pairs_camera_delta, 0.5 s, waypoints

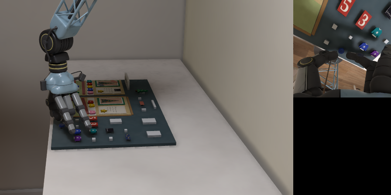R -287 80 1652, 1 95 30, 62 23 -75, 21, tips 0 -24 158, 30 123 159, 0 21 160, -30 124 157. Camera 1542, 3 -94 -34

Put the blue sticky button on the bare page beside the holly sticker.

position x=+0 y=+10 z=+4 rotation rx=-0.1 ry=-0.1 rz=+0.0 grip=+1 thumb thumb_x=+0 thumb_y=+0 thumb_z=+0 index index_x=+0 index_y=+2 index_z=-2 middle middle_x=+0 middle_y=+1 middle_z=+0 ring ring_x=+0 ring_y=+0 ring_z=+0
